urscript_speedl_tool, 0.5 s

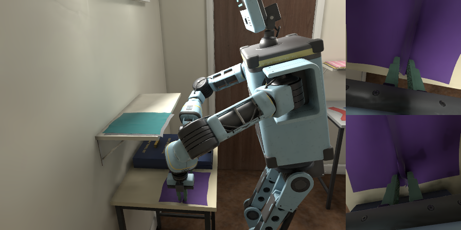R 27 736 1126, -2 99 -15, -98 1 17, 17. L -13 736 919, 3 99 13, 99 0 -17, 16. Base. Camera 751, -3 35 94, 100 8 0

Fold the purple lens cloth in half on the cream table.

speedl(in_tool([0.002, -0.001, 0.000, -0.01, -0.01, 0.00]), a=5) # right
rq_move(225) # right
speedl(in_tool([-0.002, 0.000, 0.000, 0.00, 0.00, 0.00]), a=5) # left
rq_move(228) # left
set_base([0.000, 0.000, 0.000])
